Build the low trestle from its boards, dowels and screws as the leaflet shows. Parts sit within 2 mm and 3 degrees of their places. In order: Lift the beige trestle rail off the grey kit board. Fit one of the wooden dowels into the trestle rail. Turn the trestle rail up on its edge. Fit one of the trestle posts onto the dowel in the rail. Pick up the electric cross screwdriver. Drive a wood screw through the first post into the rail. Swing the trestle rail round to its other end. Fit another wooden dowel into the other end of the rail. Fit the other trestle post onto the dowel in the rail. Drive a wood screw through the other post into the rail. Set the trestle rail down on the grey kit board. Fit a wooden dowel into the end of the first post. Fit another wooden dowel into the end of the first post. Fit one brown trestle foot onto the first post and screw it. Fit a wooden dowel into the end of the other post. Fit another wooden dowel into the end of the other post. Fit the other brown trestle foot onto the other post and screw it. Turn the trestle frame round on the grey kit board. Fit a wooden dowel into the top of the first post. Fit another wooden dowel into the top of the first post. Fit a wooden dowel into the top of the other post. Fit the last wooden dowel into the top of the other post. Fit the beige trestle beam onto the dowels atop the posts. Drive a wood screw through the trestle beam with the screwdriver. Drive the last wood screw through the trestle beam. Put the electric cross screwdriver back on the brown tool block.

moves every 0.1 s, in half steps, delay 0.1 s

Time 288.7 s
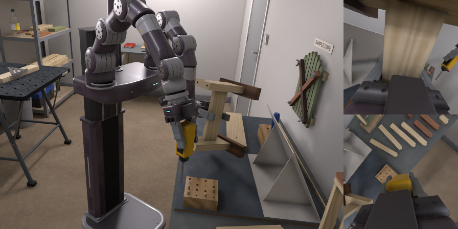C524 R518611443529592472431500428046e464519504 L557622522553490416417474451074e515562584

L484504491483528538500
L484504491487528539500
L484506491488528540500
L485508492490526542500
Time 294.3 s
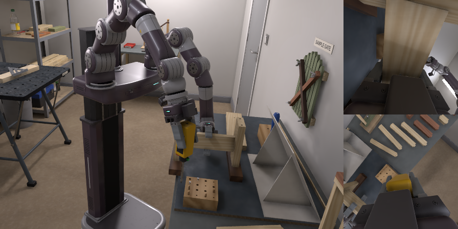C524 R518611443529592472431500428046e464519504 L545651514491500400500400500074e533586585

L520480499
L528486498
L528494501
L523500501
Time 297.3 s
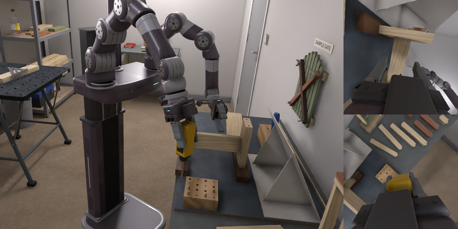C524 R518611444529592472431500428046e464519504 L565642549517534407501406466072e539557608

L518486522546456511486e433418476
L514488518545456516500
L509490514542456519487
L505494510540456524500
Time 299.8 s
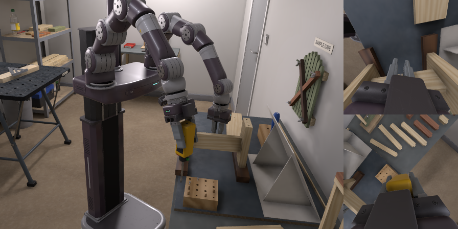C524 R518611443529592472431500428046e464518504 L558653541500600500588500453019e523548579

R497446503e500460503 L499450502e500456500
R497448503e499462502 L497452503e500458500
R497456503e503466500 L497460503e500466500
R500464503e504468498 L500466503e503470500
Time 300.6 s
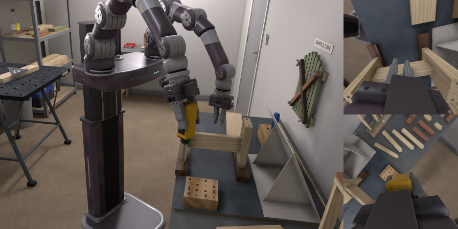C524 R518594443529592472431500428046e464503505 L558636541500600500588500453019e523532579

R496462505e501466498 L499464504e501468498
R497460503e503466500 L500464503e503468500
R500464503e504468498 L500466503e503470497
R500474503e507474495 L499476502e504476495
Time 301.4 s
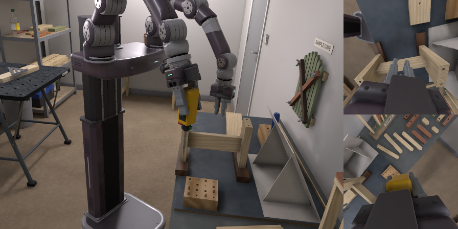C524 R518584443529592473431500428046e464492504 L558626541500600500588500453019e523522579

hold
B501498500
B503492500
B507482500
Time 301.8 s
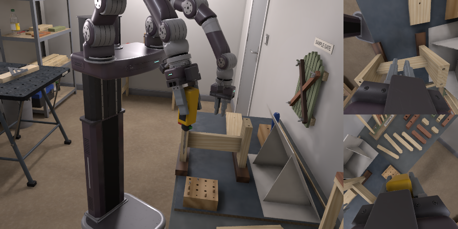C524 R518583443529592472431500428046e464492504 L558626541500600500588500453019e523521578

B511472500
B515463500
B518454501
B520447501
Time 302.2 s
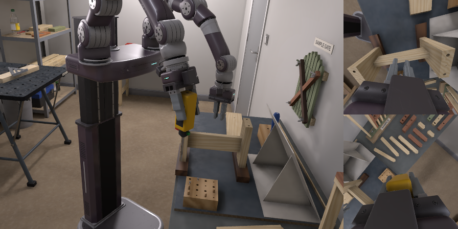C524 R515583430529592472431500428046e462492492 L555626528500600500588500453019e521522567

B522442501
B524439500
L497496503 B525436500
B525435500
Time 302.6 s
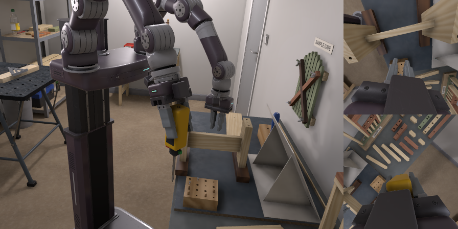C524 R508584404529592472431500428046e455492468 L548626502500600500588500453019e515522543

B525436501
B524439501
B522444500
B519449500
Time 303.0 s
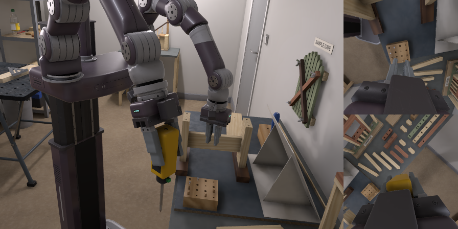C524 R502584376529592473431500427046e449492440 L541626474500600501588500453019e508521515

B517457500
B514465501
B510474500
B506484500
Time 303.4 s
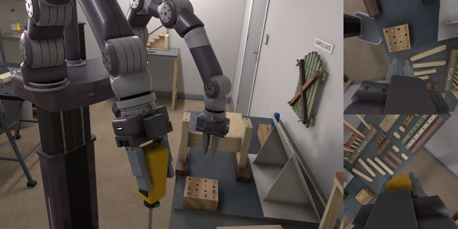C524 R497584358529592473431500427046e444491421 L537626456500600501588500453019e503521496

B502494500
hold
hold
hold
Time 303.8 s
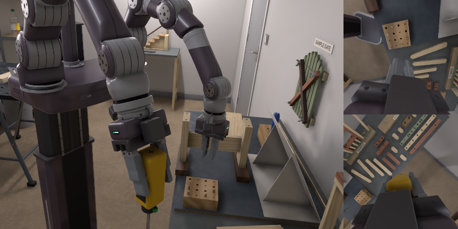C524 R497583356529592473431500427046e443491417 L536626454500600500588500453019e502521491

hold
hold
hold
hold
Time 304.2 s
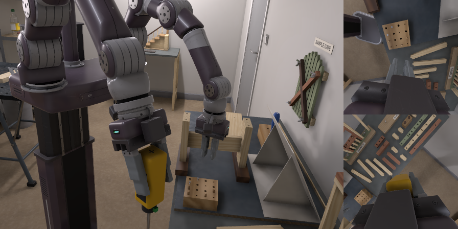C524 R497584356529592473431500427046e443492416 L536626453500600500588500453019e502521491

hold
hold
L499502504500498500500
L500524503500492500500
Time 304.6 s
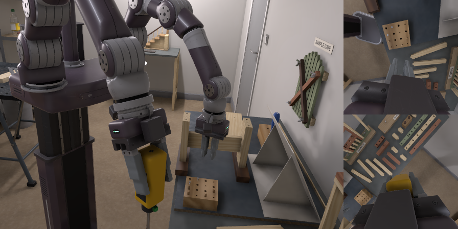C524 R497584356529592473431500427046e443492416 L536626454500600500588500453019e502521491

L503550503500484500500
L506572505500476500500
L505582507498472499500
L505588507498470499500
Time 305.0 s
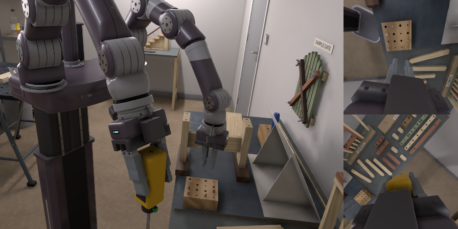C524 R497584356529592473431500427046e443492416 L537638454500600501594501465019e504529489

L505586507498472499500
L505576507498474499500
L503560505498480499500
L502534504498488499500
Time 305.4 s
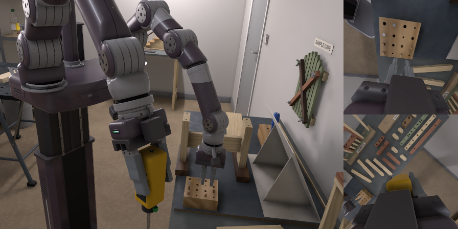C524 R497584356529592473431500427046e443492416 L538655455499600501599501484019e507543487

hold
hold
L499498502498500499500
hold
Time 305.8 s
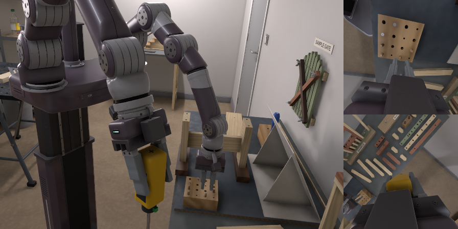C524 R497584356529592473431500427046e443492416 L538658455500600500599500488019e508547487

hold
L499516504
L498534506
L498536506
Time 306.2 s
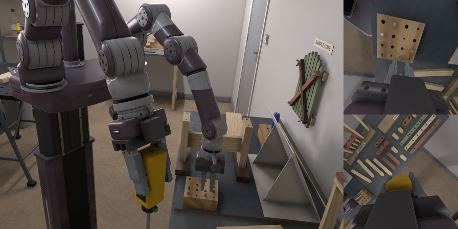C524 R497584356529592473431500427046e443492416 L538661455500600500599500488019e508548487

L499528504
L499522504
L499518504
hold
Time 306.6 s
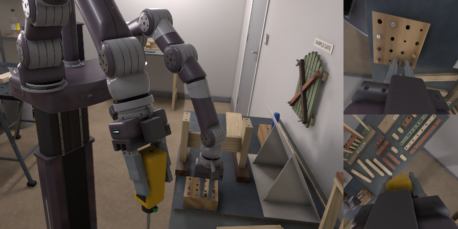C524 R497584356529592473431500427046e443492416 L538667455500600500599500488019e508555487

L497502503
L499498502
L499498502499500502481
L500498503
hold
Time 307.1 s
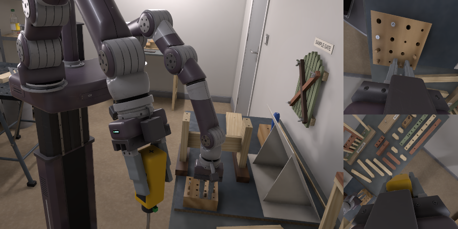C524 R497584356529592473431500427046e443492416 L538668455500600500599500488010e508556487

hold
hold
hold
L499484502
L498464506
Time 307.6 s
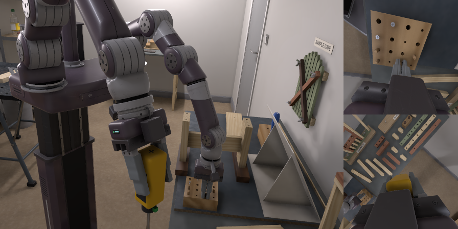C524 R497584356529592473431500427046e443492416 L538668455499600500599501488006e508556487

L495440517
L491420535
L485408559
L478404582
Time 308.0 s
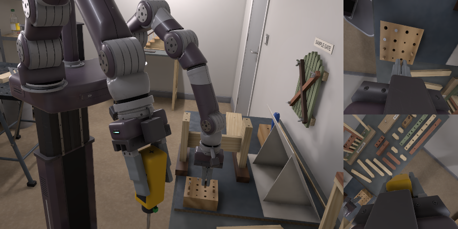C524 R497584356529592473431500427046e443492416 L537654460500600499599500488006e508544489

L475406595
L474410599503498500500
L474414602
L473418604e465422573
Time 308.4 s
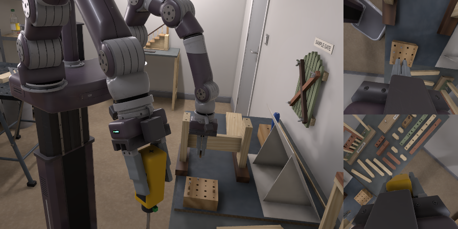C524 R497584356529592473431500427046e443492416 L532635479501600499599499489006e504521501

Re501502498 L471422605503498503500e461426575
L471424608
Re502502501 L472430611e467430567
Re499502502 L471440608e479432557
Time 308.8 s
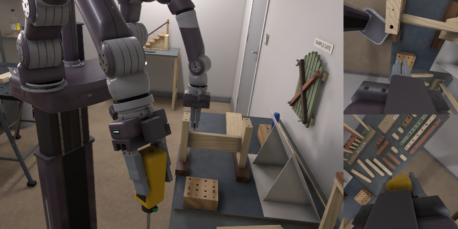C524 R497584356529592473431500427046e443492416 L526619501501600499599499489006e495504517

Re499502502 L476464591e498450538
Re499502502 L482488569e513472525
L489500543502498501500e514488515
L493502526e510494506
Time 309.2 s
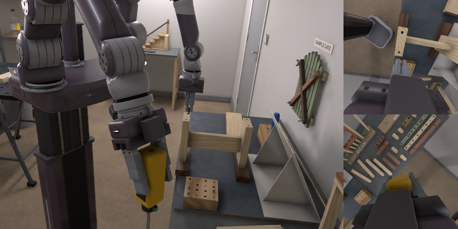C524 R497584356529592473431500427046e443492416 L521613518500600499599500490006e493493526

Re501498498 Le507496501
hold
L497498503
hold
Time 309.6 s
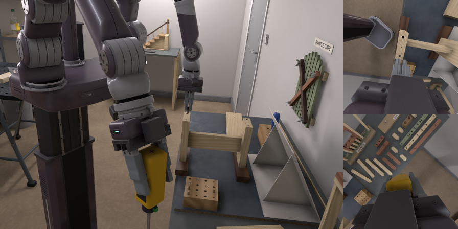C524 R497584356529592473431500427046e443492416 L521613519500600500600500490006e494493527

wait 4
L499500502
hold
hold
hold
L493518505
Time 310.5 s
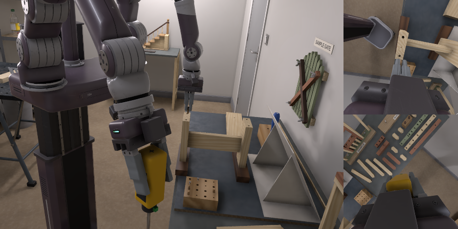C524 R497584356529592473431500427046e443492416 L521613519500600500600500490006e494493527

L489536506501500498500
L492534503
L496522502
L497514503
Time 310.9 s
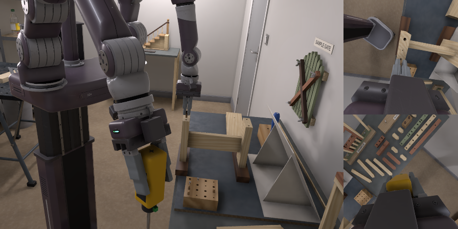C524 R497584356529592473431500427046e443492416 L520619520500600500600500490006e498496526

L497512503
L497510503
L497510503
L497510503
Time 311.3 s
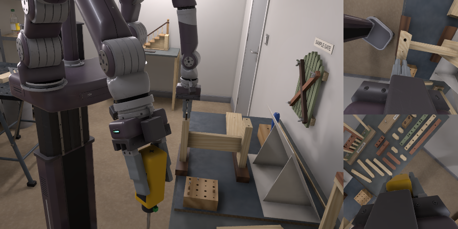C524 R497584356529592473431500427046e443492416 L520622520501600500600500490006e499498526

hold
hold
L497502503
L497500503500500500510
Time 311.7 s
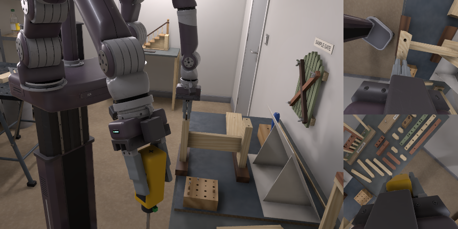C524 R497584356529592473431500427046e443492416 L520622520500600500600500490006e500499526

L497500503500500500508
L497498503
hold
L497494503
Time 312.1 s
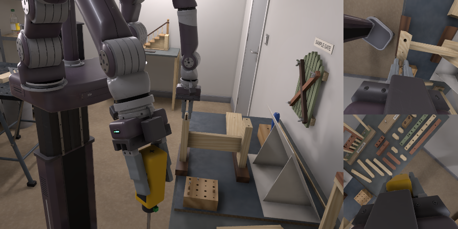C524 R497584356529592473431500427046e443492416 L520622520500600500600500490014e500499526

L499482502
L499470502
L499474502
hold
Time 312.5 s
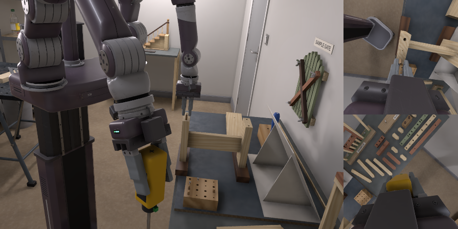C524 R497584356529592473431500427046e443492416 L520618520501600500600499490014e498496526

L499496502
L499498502500500500486
hold
hold
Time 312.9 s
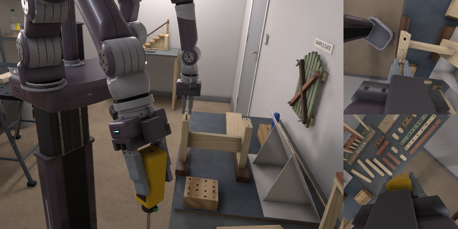C524 R497584356529592473431500427046e443492416 L519618520500600500600500490000e497495526

hold
L499500502
L499506502
L499514502
L497518503
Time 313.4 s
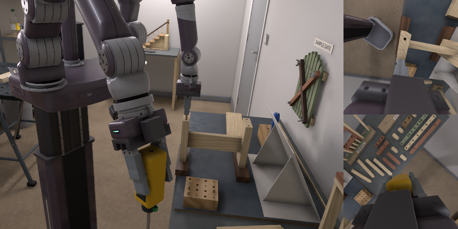C524 R497584356529592473431500427046e443492416 L520619520500600500600500490000e497496526

L497518503
L497524503
L497528503
L497532503
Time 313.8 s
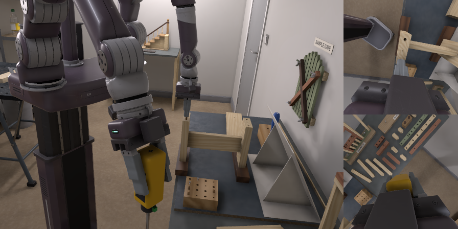C524 R496584356529592473431500427046e443492416 L520620520501600500600499490000e499497526

L497534503
hold
hold
hold
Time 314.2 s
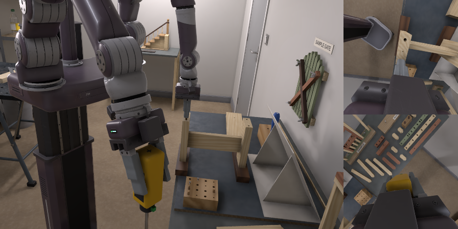C524 R496584356529592473431500427046e443492416 L520621520502600500600498490000e500498526

hold
hold
L497502503
L501476498
L513454474
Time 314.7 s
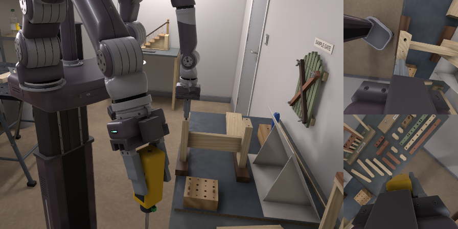C524 R496584356529592473431500427046e443492416 L519621520501600500600499490000e499498526

L519450448499502502510
L526490425500502500508
L537534410500500500505
L542562404
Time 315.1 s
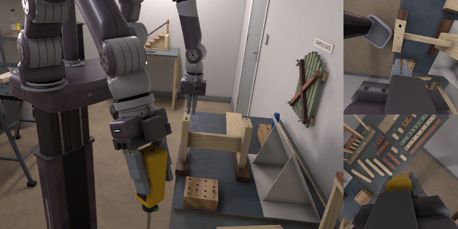C524 R496583356529592472431500427046e443492416 L524615510500600501599500489006e497495521

L544572405497502500506
L540578412
L536578417498502499503
L533580417
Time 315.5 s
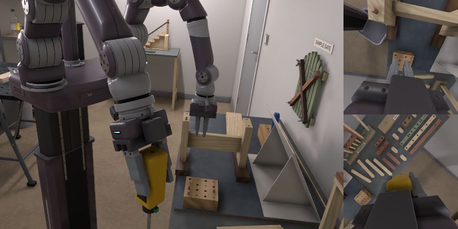C524 R497584356529592473431500427046e443492416 L533629490499600501599501489017e507510507

L533582417
L535582421
L534578426496500499500
L530570436
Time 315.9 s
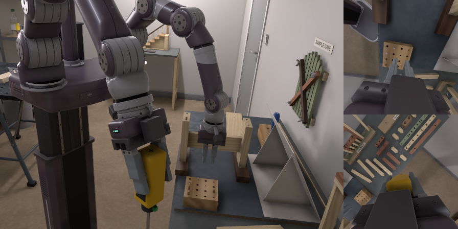C524 R496583356529592472431500427046e443492416 L541646473499600502599501488020e513530495

L524556449
L512532471
hold
hold
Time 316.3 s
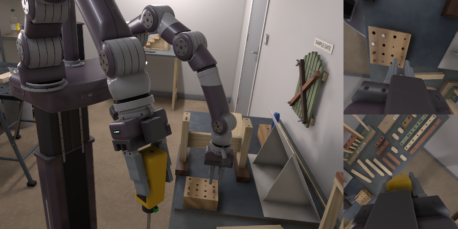C524 R497584356529592473431500427046e442492416 L546658462499600501599501488020e515545489

hold
L500500503
hold
L500510503
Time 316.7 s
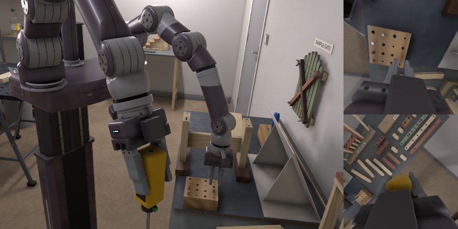C524 R496584356529592473431500427046e443492416 L546658462500600500599500488020e515545489

L502528504
L502536507
L500530506
L500522503
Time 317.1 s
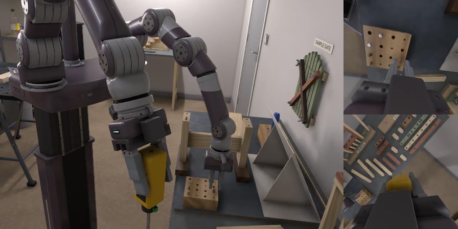C524 R497584356529592473431500427046e443492416 L547663462500600500599500488020e515550489

L497520503
L499516502
hold
hold
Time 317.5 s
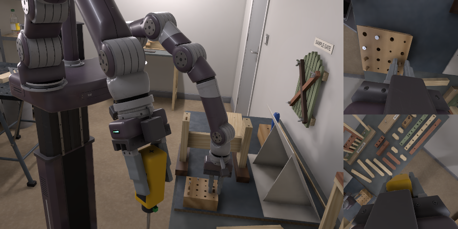C524 R497584356529592473431500427046e443492416 L547668462500600500599500488020e515555489

L499500504500502500480
hold
hold
hold
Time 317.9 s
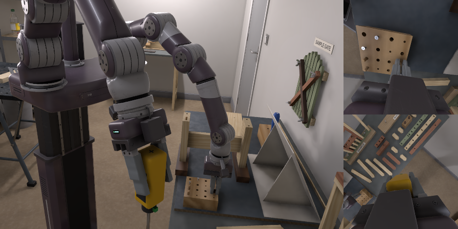C524 R497584356529592473431500427046e443492416 L547668462500600500599500487006e515555489

hold
hold
hold
hold
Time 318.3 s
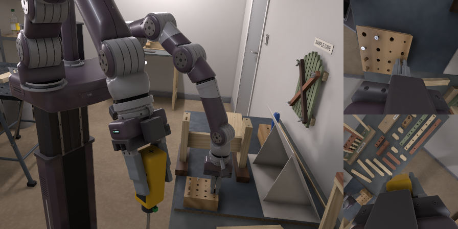C524 R497584356529592473431500427046e443492416 L547668462500600500599500487006e515555489

hold
hold
L497484503
L497464503
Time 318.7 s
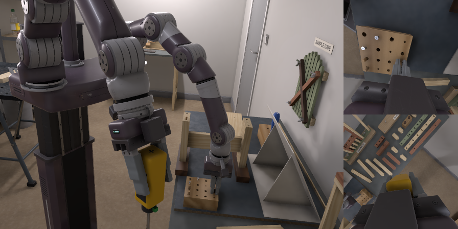C524 R497584356529592473431500427046e443492416 L547668462500600500599500487006e515555489

L499434507500498500500
L495410514500494500500
L488392535500490500500
L482384554502484501500
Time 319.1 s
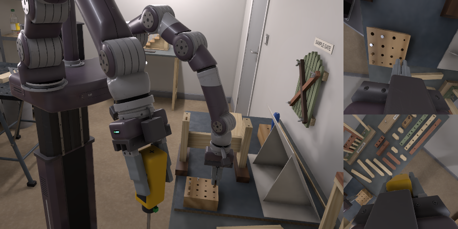C524 R497584356529592473431500427046e443492416 L547656463501600500599499489006e515542490

L476388575502478501500
L473398588502472501500
L469410598500470503500
L466420606502468504500
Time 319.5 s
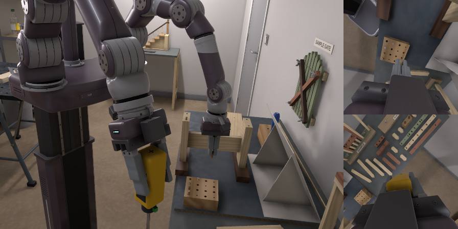C524 R497584356529592473431500427046e443492416 L542633477501600499600499504006e510518500

L465430613503464503500
L463438617502462501500
L459446622502462501500
L458454626503462503500
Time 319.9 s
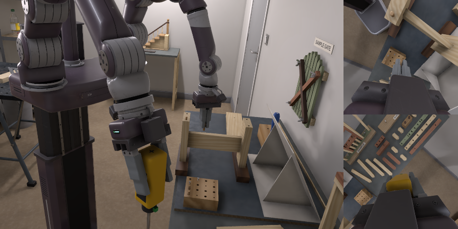C524 R497584356529592473431500427046e443492416 L535618499501600499596500529006e503501515

L460464624504462501500
L461476620503462500500e462474565
L468498597502470501500e480492549
L476514572503478503500e501506533
